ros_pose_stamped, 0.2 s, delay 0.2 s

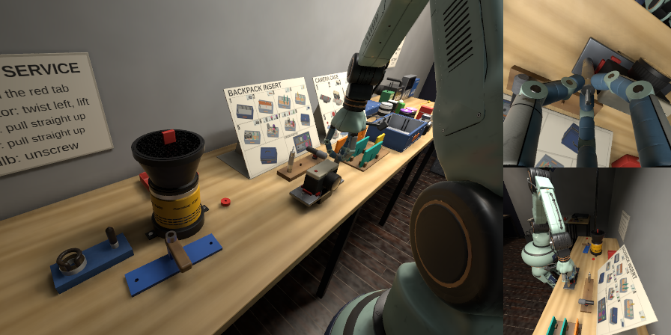R 304 -373 937, 0 0 -100, 2 100 0, 10, tips 0 -12 146, 12 7 145, -12 6 145. Base. Camera 35 284 1278, 59 -60 -53, -68 -73 7
pose: {position: {x: 0.3036, y: -0.3728, z: 0.9368}, orientation: {x: 0.012, y: 1.000, z: -0.002, w: 0.002}}
gripper: {position: 0.0097}
thumb: {thumb_x: 0.0000, thumb_y: -0.0118, thumb_z: 0.1456}
index: {index_x: 0.0119, index_y: 0.0066, index_z: 0.1453}
middle: {middle_x: -0.0116, middle_y: 0.0062, middle_z: 0.1455}
base: {forward: 0.0000, left: 0.0000, turn_left: 0.000}

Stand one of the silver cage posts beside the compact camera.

pose: {position: {x: 0.3033, y: -0.3717, z: 0.9357}, orientation: {x: 0.443, y: 0.896, z: 0.004, w: -0.001}}
gripper: {position: 0.0228}
thumb: {thumb_x: 0.0000, thumb_y: 0.0132, thumb_z: 0.1295}
index: {index_x: -0.0200, index_y: -0.0095, index_z: 0.1203}
middle: {middle_x: 0.0198, middle_y: -0.0111, middle_z: 0.1186}
